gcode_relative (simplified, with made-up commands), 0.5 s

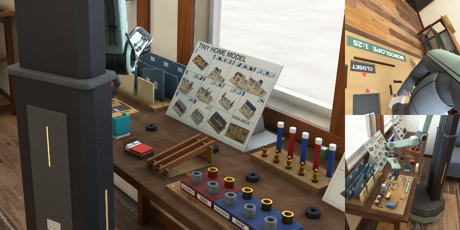R 456 291 56, 23 14 -96, -44 90 3, 4, tips 19 40 148, 21 72 149, 8 54 76, -13 52 67. Base. Camera -1121 -893 721, 81 46 -36, 50 -87 2

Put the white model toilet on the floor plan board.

G91 G1 X2.9 Y19.3 Z0.2 A-0.2 B0.0 C20.7 S0.0
